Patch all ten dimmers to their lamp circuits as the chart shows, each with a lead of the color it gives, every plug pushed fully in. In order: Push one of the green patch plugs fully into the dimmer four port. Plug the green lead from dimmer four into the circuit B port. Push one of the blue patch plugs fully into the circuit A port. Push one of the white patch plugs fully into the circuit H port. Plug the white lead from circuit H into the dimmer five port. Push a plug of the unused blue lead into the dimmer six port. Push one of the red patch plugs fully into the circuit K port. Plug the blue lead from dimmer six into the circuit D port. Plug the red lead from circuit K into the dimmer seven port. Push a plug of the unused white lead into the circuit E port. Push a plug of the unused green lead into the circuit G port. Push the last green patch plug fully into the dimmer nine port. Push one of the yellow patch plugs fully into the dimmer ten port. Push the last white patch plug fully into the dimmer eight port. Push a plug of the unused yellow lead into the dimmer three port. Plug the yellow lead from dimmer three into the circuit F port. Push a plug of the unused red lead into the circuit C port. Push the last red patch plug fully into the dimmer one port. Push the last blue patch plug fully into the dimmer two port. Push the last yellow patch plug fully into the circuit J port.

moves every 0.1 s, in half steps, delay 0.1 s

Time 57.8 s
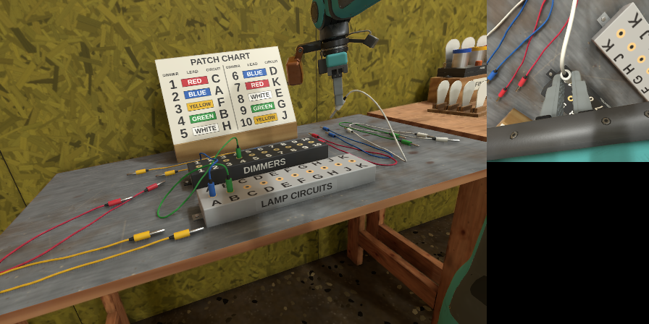C520 R560531433512599498478501402012

R415498429501414461500
R425498423503414462500
R443498410509414463500
R459498402515414464500
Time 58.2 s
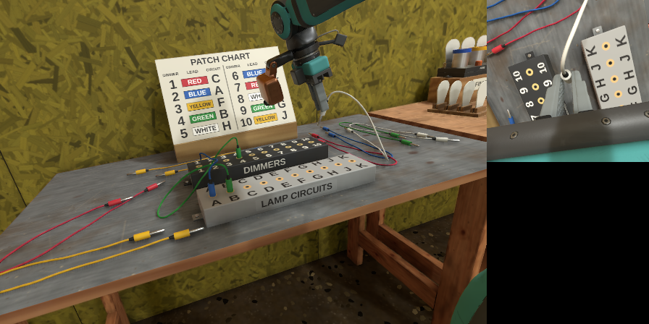C520 R546530423532594509525500403012

R473508398518416466500
R483520398522416468500
R488542412523420473500
R493562431523426477500
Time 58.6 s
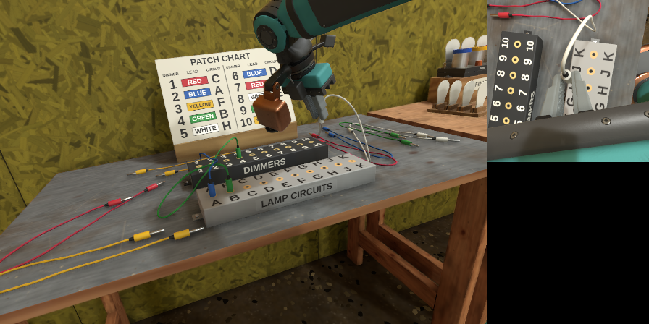C520 R542532407539585535566500425012

R494574451519440485500
R496576469513458491500
R498562482508476497500
R499546491
